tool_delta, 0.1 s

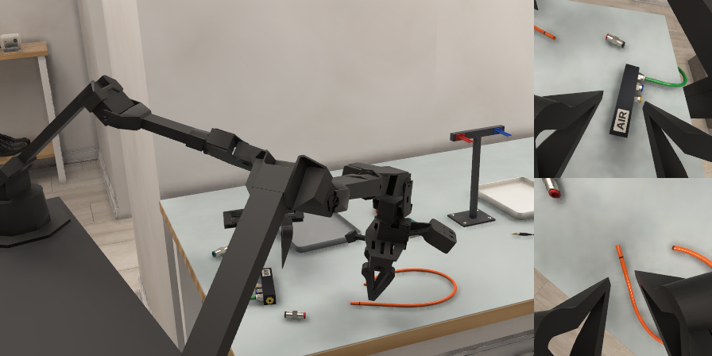R 151 590 1010, -14 99 3, 20 0 98, 30. L -31 579 1106, 6 78 -62, -100 1 -8, 48. Camera 1423, -2 35 94, 100 6 0

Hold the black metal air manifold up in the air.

R499501511500500499500 L490502513500501499500
